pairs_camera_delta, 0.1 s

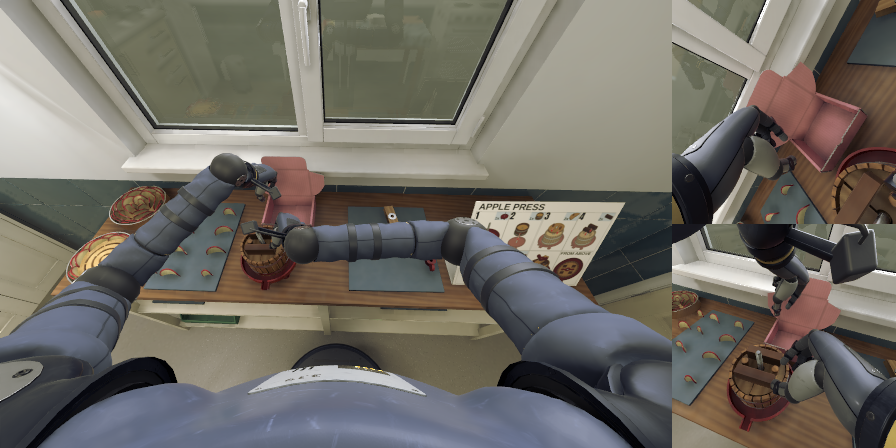R -174 40 626, -51 47 72, 2 -83 56, 15, tips 16 26 125, 15 68 126, 6 44 74, -10 41 66, -22 39 59. L -217 -95 705, -22 47 85, -41 75 -52, 15, tips 15 -26 124, 15 -68 126, 7 -44 74, -10 -40 66, -21 -39 60. Base. Camera 753, 0 -57 -82

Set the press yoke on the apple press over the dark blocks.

R: position x=+0 y=+0 z=+0 rotation rx=+0.0 ry=-0.1 rz=-0.1 grip=-1 thumb thumb_x=+0 thumb_y=+0 thumb_z=+0 index index_x=+0 index_y=-1 index_z=+0 middle middle_x=+0 middle_y=+0 middle_z=+0 ring ring_x=+0 ring_y=+0 ring_z=+0 little little_x=+0 little_y=+0 little_z=+0 | L: position x=+0 y=+0 z=+0 grip=-1 thumb thumb_x=+0 thumb_y=+0 thumb_z=+0 index index_x=+1 index_y=+1 index_z=+0 middle middle_x=+0 middle_y=+0 middle_z=+0 ring ring_x=+0 ring_y=+0 ring_z=+0 little little_x=+0 little_y=+0 little_z=+0 | base forward=+0 left=+0 turn_left=-0.1
